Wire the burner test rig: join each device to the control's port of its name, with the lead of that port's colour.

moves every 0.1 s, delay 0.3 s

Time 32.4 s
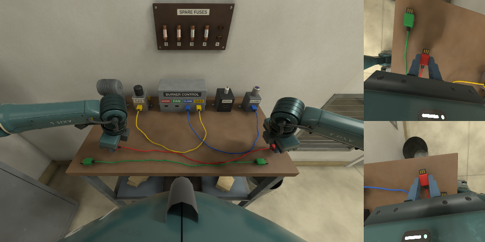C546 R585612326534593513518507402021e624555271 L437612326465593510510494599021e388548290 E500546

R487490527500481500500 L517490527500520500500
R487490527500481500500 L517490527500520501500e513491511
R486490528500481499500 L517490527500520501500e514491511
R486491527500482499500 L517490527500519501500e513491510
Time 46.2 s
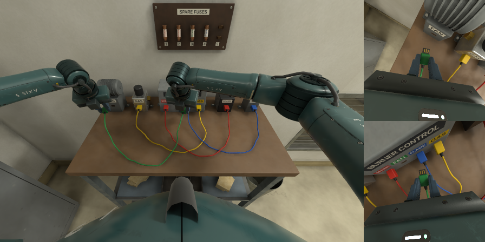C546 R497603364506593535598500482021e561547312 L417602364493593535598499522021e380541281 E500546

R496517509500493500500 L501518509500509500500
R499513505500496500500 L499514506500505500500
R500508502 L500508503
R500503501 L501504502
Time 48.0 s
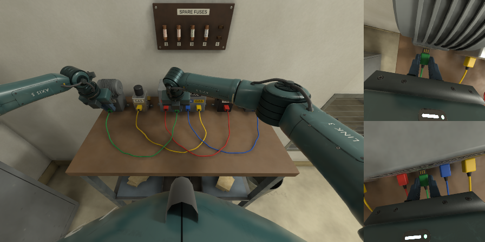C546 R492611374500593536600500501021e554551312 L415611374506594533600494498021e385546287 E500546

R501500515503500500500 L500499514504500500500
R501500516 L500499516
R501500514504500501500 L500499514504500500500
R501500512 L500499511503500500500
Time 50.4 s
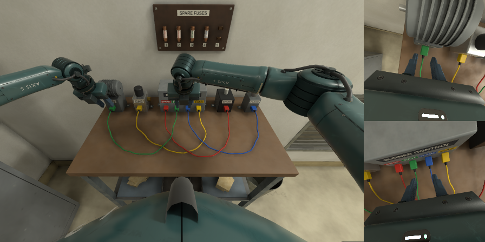C546 R503595360500593536600500502040e573542311 L415601369506594534600494499035e381542282 E500546

R537481472e539495484 L500476468
R543489481 L500477468
R548497489 L501479470
R548500495 L501482473
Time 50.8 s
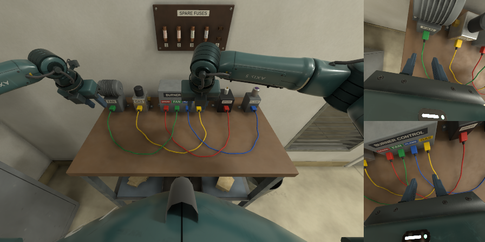C546 R516584346500593537600499502040e589537306 L415591356506594534600494498040e374539272 E500546

R538503498 L500490479
R524502500 L500496487
R512501500 L500500495
hold
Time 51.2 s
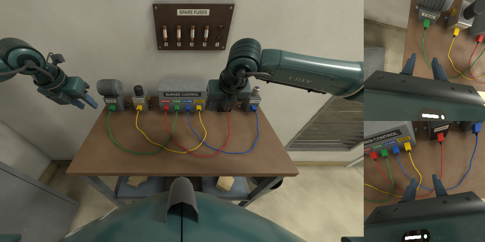C546 R534583344500593536600500501040e604538297 L415583345506594534600494498040e370537264 E500546

hold
hold
hold
hold
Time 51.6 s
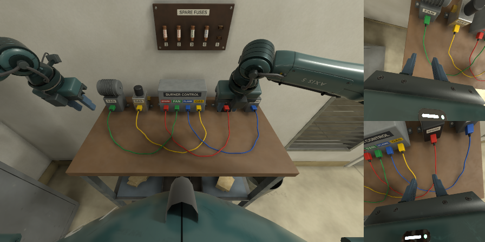C546 R538583343500593536600499502040e607538295 L415583343506594534600494498040e370537263 E500546

hold
hold
hold
hold
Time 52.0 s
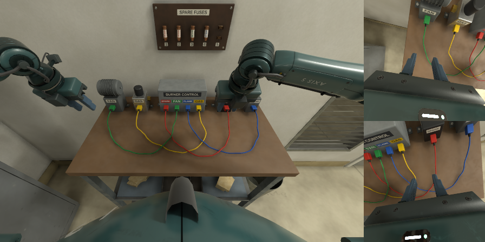C546 R538583343500593536600499501040e607538295 L415583343506594534600494498040e370537263 E500546

hold
hold
hold
hold
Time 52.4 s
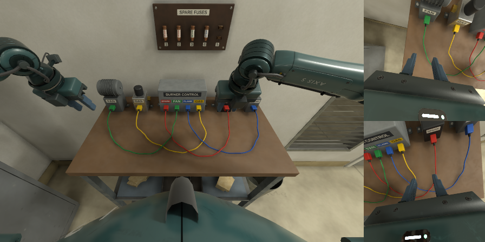C546 R538583343500593536600499501040e607538295 L415583343506594534600494498040e370537263 E500546

done
